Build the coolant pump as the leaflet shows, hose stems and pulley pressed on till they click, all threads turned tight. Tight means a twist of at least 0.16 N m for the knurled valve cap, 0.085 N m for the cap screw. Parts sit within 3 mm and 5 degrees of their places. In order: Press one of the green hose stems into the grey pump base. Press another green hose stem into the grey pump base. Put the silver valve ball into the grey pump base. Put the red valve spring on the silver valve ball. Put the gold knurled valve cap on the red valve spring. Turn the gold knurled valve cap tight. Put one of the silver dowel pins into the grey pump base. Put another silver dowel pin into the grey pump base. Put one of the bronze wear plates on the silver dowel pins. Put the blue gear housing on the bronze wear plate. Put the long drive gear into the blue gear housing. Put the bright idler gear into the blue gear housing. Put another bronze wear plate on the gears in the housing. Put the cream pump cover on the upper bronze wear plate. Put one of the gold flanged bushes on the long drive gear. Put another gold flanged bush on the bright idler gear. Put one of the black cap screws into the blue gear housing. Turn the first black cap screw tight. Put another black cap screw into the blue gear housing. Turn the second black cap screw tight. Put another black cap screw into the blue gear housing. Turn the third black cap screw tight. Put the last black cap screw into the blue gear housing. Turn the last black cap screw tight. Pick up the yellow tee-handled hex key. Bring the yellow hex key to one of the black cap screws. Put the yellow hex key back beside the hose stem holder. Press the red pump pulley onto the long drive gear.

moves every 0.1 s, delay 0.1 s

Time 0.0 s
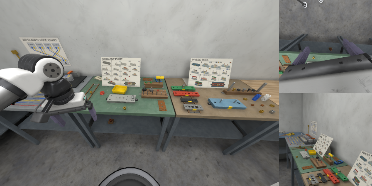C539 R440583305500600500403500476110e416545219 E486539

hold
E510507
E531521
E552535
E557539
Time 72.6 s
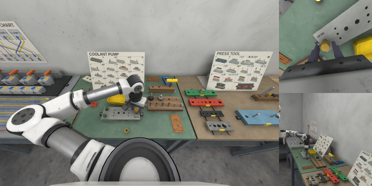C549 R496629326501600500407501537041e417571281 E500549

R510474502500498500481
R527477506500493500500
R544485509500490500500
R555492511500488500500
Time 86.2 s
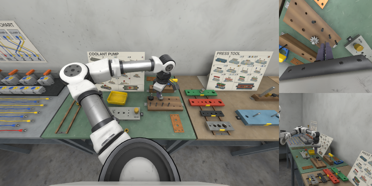C549 R528615344501600500443501418005e445554315 E500549

R436502487500496500500
R437505485499496500500
R439509481499496500500
R445515477500496501500
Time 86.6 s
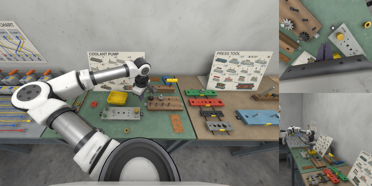C549 R498617337502600500449501414005e421557286 E500549

R453520475500496501500
R469521477500497501500
R484519482500497500500
R495512490
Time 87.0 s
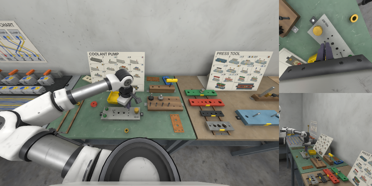C549 R484624328501600501453501412005e414561270 E500549

R499504496
hold
hold
R500500501
hold
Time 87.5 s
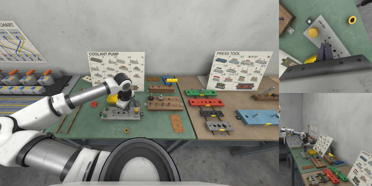C549 R483626326501600501454501411005e413563266 E500549

hold
R501500501
hold
hold
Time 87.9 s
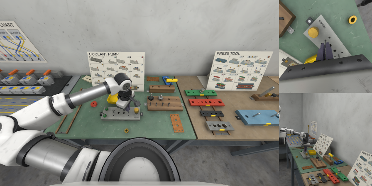C549 R483626326501600501454501411005e413563267 E500549

hold
R500503499499500501500
R500507499
R500510500
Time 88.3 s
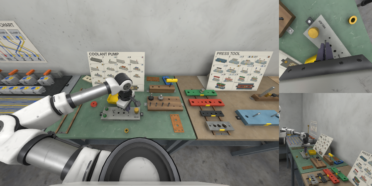C549 R483628326500600500454500411005e413563268 E500549

R500510500
R500509500
R500507500
R500504500
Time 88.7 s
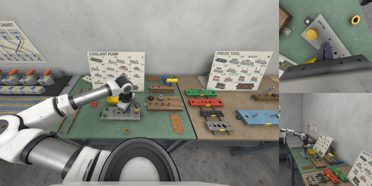C549 R483632326500600500454500411005e413565268 E500549

hold
hold
R500501500500500500513
hold
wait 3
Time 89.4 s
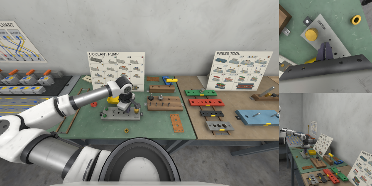C549 R483632326500600500454500411017e413565268 E500549

R500500500
R500491500
R500476500
R510471498500504500540
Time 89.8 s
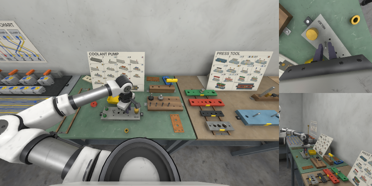C549 R483627326500600500454500411018e413563268 E500549

R527477495500511500540
R544488492500517500540
R555497490500520500530
R560503488500522500500
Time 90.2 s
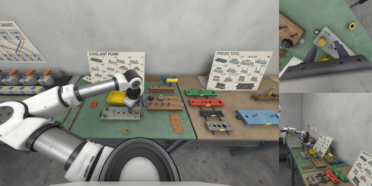C549 R500621323500600500435500424075e419558282 E500549

R560507488500522500500
R560509488500522499500
R560510489500522499500
R560511489500522500500e552506556
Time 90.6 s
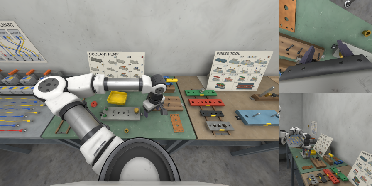C549 R526625318500600500414500449076e436558308 E500549

R560512489500521500500e558510552
R558514489500521499500e559509543
R555516489500522499500e559509535
R545517491500521500500e552510526
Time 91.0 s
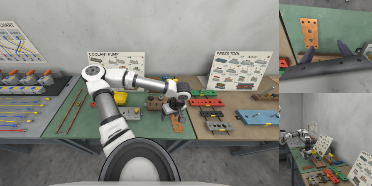C549 R551631313500600500402500480076e462562327 E500549

R532517494500518500500e536512517
R519512496500512499500e519510509
R508505498500505499500e508503503
hold
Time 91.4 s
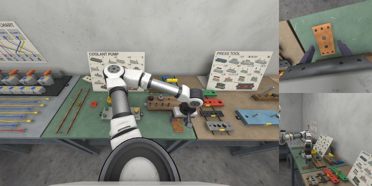C549 R560636311500600500400500498076e473565332 E500549

R499500501
hold
R499504500
R499512500
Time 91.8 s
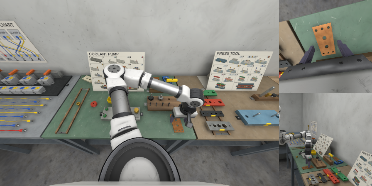C549 R560636311500600500400500498076e472565332 E500549

R499515500500501499500
R499513500
R499508500500500500500
hold
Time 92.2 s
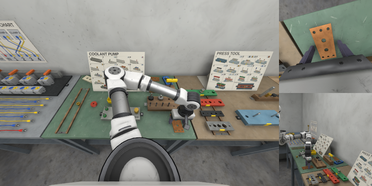C549 R560642311501600500400501499076e472568332 E500549

hold
R500500500500500500460
R500500500500500500460
R500500500500500500460
hold
R500500500500500500460
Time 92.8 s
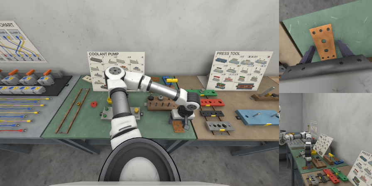C549 R560642311501600500400501499074e472568333 E500549

R500500500500500500460
R500500500500500500490
R500500500500500500490
R500500500500500500490
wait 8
R500496499
R499490500500499500500
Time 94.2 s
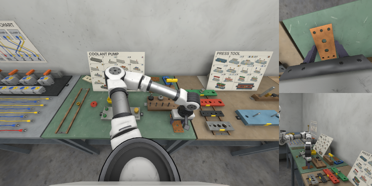C549 R560642311501600500400501499059e472568333 E500549

R489476502500491500500
R476466504500482500500
R460465506500476500500
R448471509500474500500
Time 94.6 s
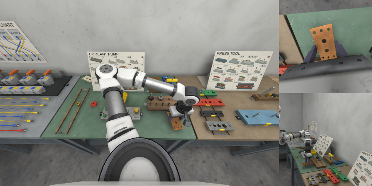C549 R550629313501600500403501476059e460561326 E500549

R441479510500473500500
R439485510500473500500
R438488510499473500500e443499444
R438490511499473501500e448501441
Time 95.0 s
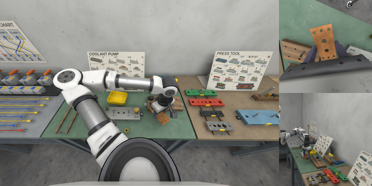C549 R524622317501600500420501439059e433558305 E500549

R438493511500473501500
R438496510500472501500
R437497510500472500500
R437499511500473500500
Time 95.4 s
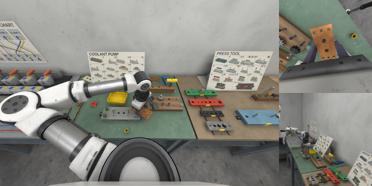C549 R497620321501600500452500412059e417559277 E500549

R440502511500473501500
R445505510500474501500
R458508507500477501500
R472510505500480500500
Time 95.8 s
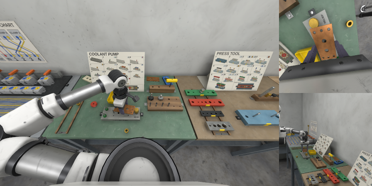C549 R476622325501600500484500401059e413560261 E500549

R486507503501488500500
hold
hold
hold
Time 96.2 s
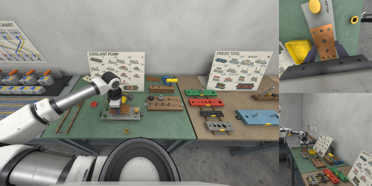C549 R470624326501600501499501400059e412561256 E500549

hold
R500502501
R500506501499500501500
R501510501
R501513500500500500500
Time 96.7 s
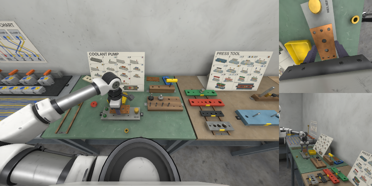C549 R470626326500600500499500400059e412562257 E500549

R500518500
R500523500
R500518500
R500510500
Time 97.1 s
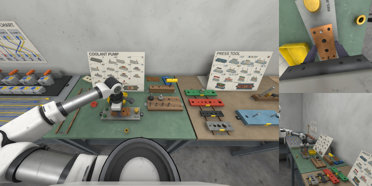C549 R471634327500600500499500400059e411565258 E500549

hold
hold
hold
hold
